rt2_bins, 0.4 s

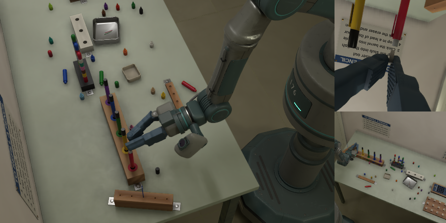R 718 110 182, 96 11 -25, -10 99 6, 5. Base. Camera 755 701 1217, -13 -54 -83, -97 24 -1

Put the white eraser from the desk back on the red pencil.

0 134 130 128 128 127 128 255 128 128 128
